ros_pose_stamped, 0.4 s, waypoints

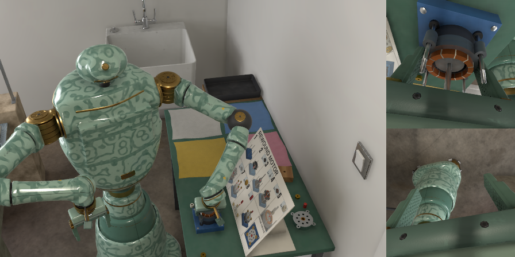R 354 -208 189, 0 1 -100, 1 -100 -1, 98. L 395 223 64, -35 12 -93, -35 -94 1, 76. Base. Camera 1285 -308 1335, -68 36 -63, 49 87 -2
right_pose: {position: {x: 0.3539, y: -0.2085, z: 0.1893}, orientation: {x: -1.000, y: -0.006, z: 0.002, w: 0.004}}
right_gripper: {position: 0.0975}
left_pose: {position: {x: 0.3952, y: 0.2226, z: 0.0641}, orientation: {x: -0.966, y: 0.176, z: 0.188, w: 0.029}}
left_gripper: {position: 0.0761}
base: {forward: 0.0000, left: 0.0000, turn_left: 0.000}

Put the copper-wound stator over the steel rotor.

right_pose: {position: {x: 0.3538, y: -0.2087, z: 0.1894}, orientation: {x: -1.000, y: -0.006, z: 0.002, w: 0.004}}
left_pose: {position: {x: 0.3947, y: 0.2229, z: 0.0637}, orientation: {x: -0.966, y: 0.176, z: 0.189, w: 0.029}}
left_gripper: {position: 0.0951}
base: {forward: -0.0001, left: 0.0001, turn_left: 0.000}
